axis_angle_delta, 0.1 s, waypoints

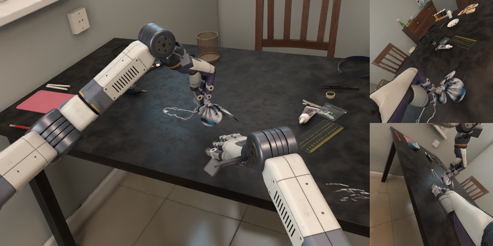R 606 115 788, 7 16 -98, 41 89 17, 28, tips 55 104 75, 26 141 101, 4 153 102, -18 145 97, -39 121 87. L 736 338 852, 1 0 -100, -98 19 0, 0, tips 15 -38 125, 21 -51 126, 3 -48 126, -12 -47 122, -27 -48 109. Base. Camera 148 -318 1371, 51 65 -56, 74 -67 -11

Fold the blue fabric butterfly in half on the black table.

right position: 0.1 0.0 0.0; gripper: 2.9; thumb: 0.0 0.1 -0.1; index: 0.1 0.3 -0.4; middle: 0.0 0.0 0.0; ring: 0.0 0.0 0.0; little: 0.0 0.2 -0.3
left position: -2.1 -1.1 0.6; rotation: -0.01 0.00 -1.00 13.3; thumb: 0.1 -1.6 -0.5; index: -0.1 0.8 -0.3; middle: 0.1 0.4 -0.2; ring: 0.0 0.0 0.0; little: 0.0 0.0 0.0
base: 0.0 0.0 0.0
